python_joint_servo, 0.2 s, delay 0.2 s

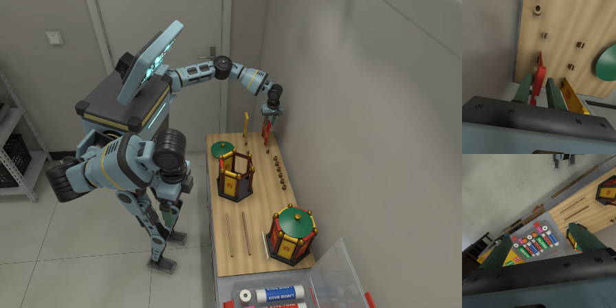R joints 165 52 -132 75 -58 115 -165, 378 -453 593, 0 0 -100, 0 100 0, 110. L joints 105 47 -120 58 109 -73 118, 545 467 182, -2 -1 -100, -93 -36 2, 29. Torso joints 517. Base. Camera 605 -877 1273, -14 68 -72, 97 24 4
right.servo_j([2.872, 0.903, -2.300, 1.303, -1.018, 2.008, -2.875])
right.gripper.move(0.110)
left.servo_j([1.831, 0.815, -2.097, 1.012, 1.896, -1.275, 2.059])
left.gripper.move(0.029)
torso.move(0.517)
base.move(0.000, 0.000, 0.000)

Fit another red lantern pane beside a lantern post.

left.gripper.move(0.000)
